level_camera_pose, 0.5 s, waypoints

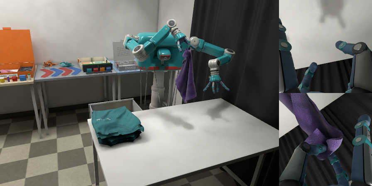R 334 258 1398, 49 67 -56, 44 -75 -50, 4, tips 0 -7 119, 81 0 120, 0 10 120, -75 0 122. L 610 585 1472, 12 94 -32, 64 17 75, 56, tips 0 35 123, 94 0 111, 0 -35 123, -93 0 112. Base. Camera 1615, 1 39 92, 100 -3 0
R584565600549567444544425450004t500500500i500500500m500500500r500500500 L652646618512594468564517575056t500500500i500500500m500500500r500500500 B500500500

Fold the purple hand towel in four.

R584556599550567444545425451000t500515489i503500498m500474480 L653637618512594468564517575057i503500497r497500497
